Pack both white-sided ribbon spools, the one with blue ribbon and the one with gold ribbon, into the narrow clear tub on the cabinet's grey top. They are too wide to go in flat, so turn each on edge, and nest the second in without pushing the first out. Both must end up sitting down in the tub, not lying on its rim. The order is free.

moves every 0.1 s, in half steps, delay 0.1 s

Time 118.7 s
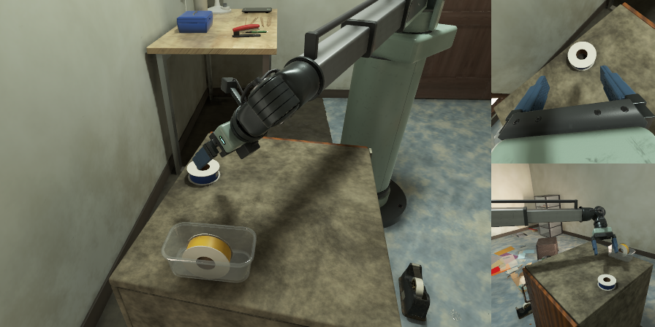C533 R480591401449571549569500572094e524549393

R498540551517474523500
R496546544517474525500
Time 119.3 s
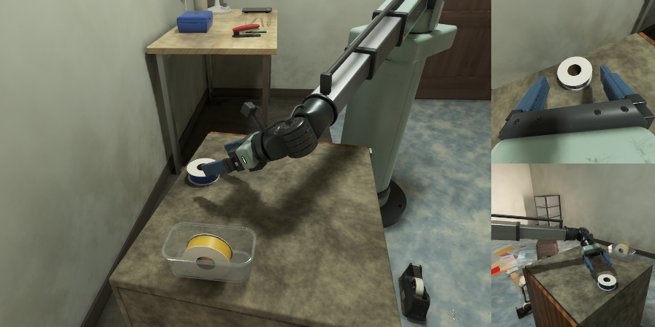C533 R478605415422546542547500588094e538573411

hold
R500500500501500501500
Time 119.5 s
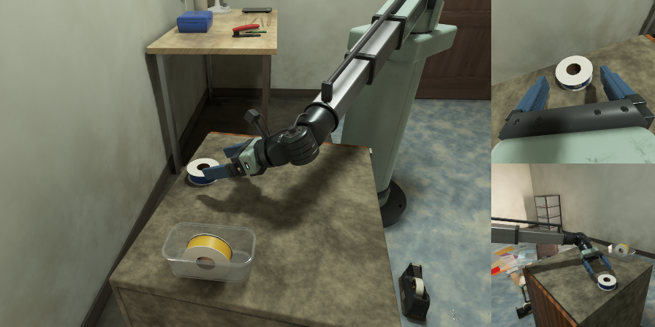C533 R478607416418543539543500590094e539577413

hold
R500498500500500500500
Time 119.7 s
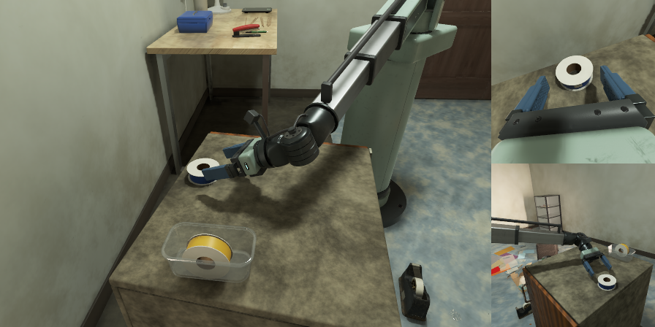C533 R478607416418542539543500590094e539577413

R500500500
R493514504
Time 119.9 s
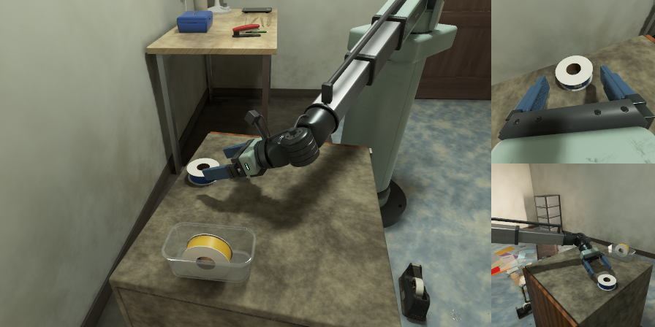C533 R478607416418542539543500590094e539577413

R485530510
R473536513
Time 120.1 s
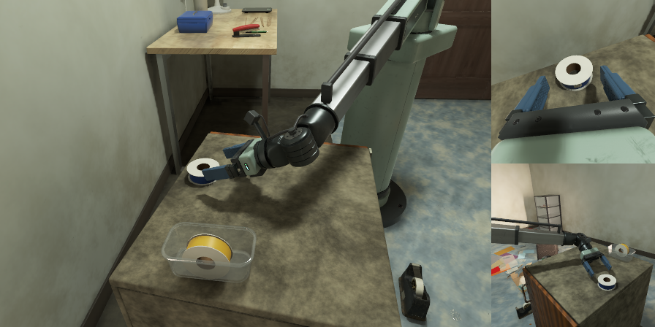C533 R477608416418542539543500590094e539578413

R468534516
R465526519
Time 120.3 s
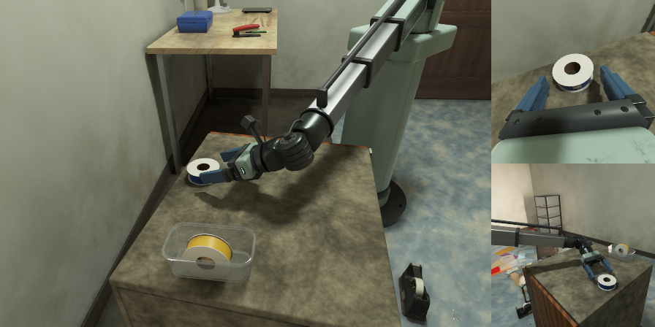C533 R475612417418542539543500590094e536581414

R469514517
R480504509
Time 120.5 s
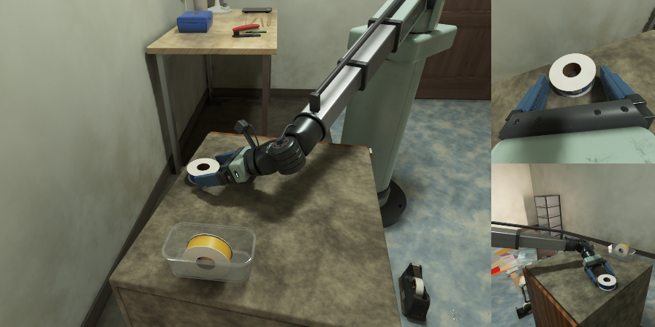C533 R471615419418542539543500590094e533584416

hold
hold
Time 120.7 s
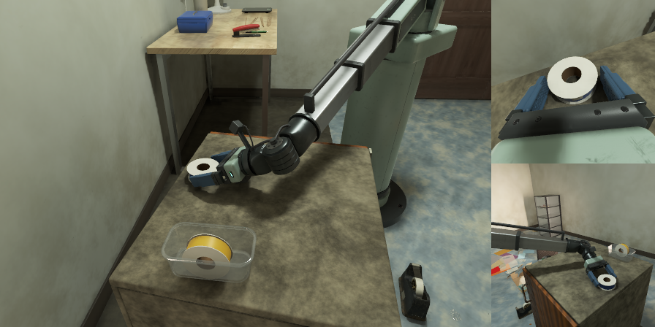C533 R469616420418542539543500590094e531585416

R501500501500500500475
hold
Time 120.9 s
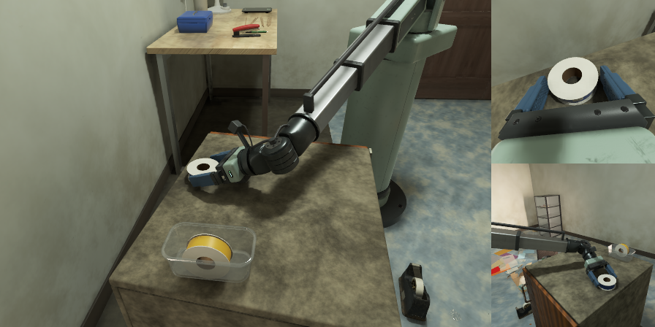C533 R468616420418542539543500590094e531585417

R500500500
hold
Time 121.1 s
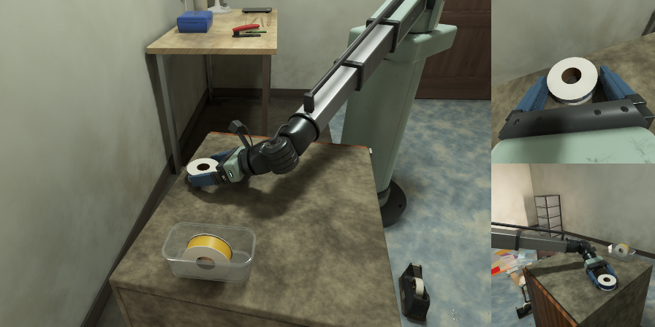C533 R469616420418542539543500590091e531585417

hold
hold
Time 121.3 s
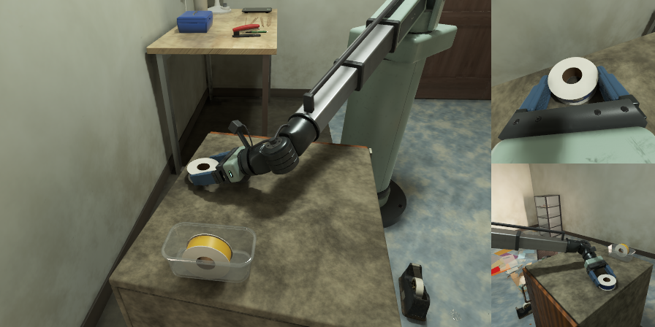C533 R469615420418542539543500590083e531585417

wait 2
R500478497497504494500
R501454493493508487500
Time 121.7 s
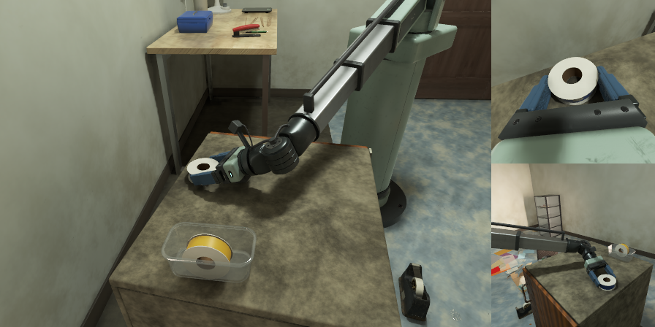C533 R469616420418542539543500590083e531585417

R503442486489514480500
R504446479487520476500
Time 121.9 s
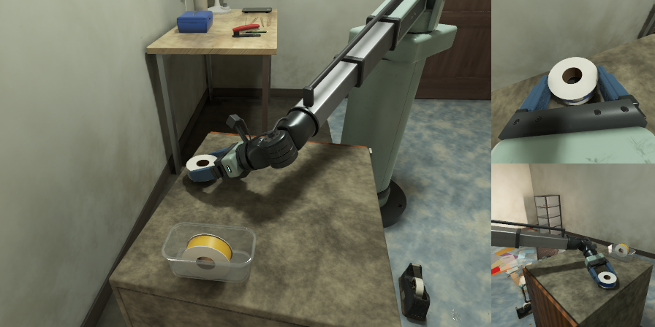C533 R469611420421547540546500589083e529578415

R504448470484524473500
R504452465483526475500
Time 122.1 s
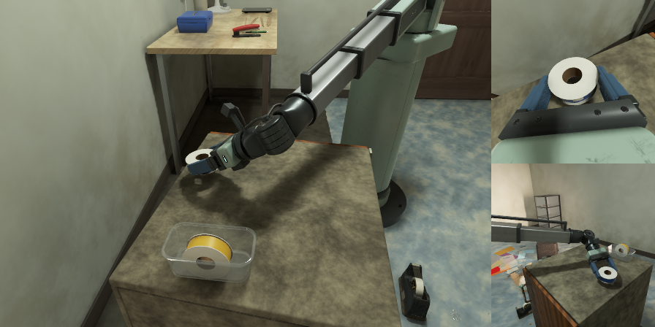C533 R469605418428555543551500586083e526569412

R505456460481526476500
R508460455481526476500
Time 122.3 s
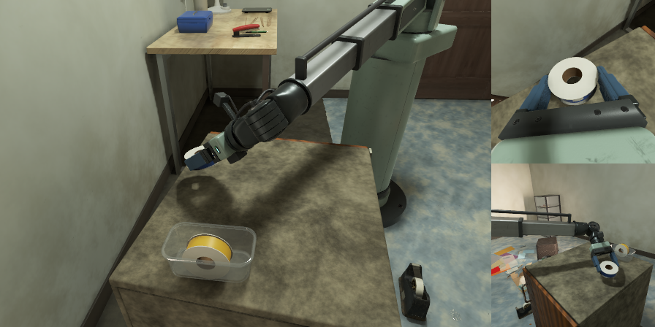C533 R470600414438564545559500581083e521560407

R508464449480526478500
R508466446479524479500
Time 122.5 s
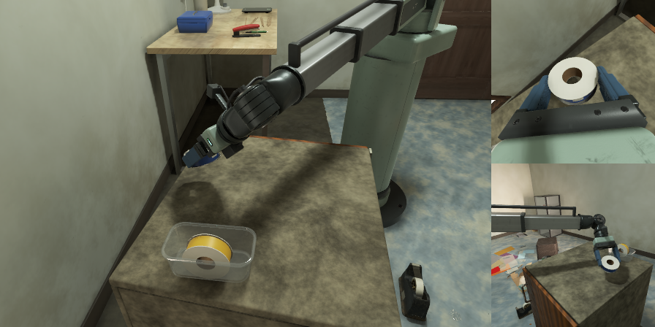C533 R471596409448572546567500575083e516552402

R508470443477524480500
R509472439477526480500
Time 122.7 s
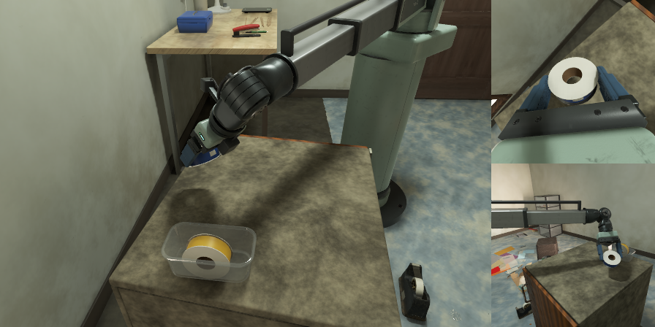C533 R471592404458579545573500568083e511545397

R509476436476526482500
R509478436474524483500
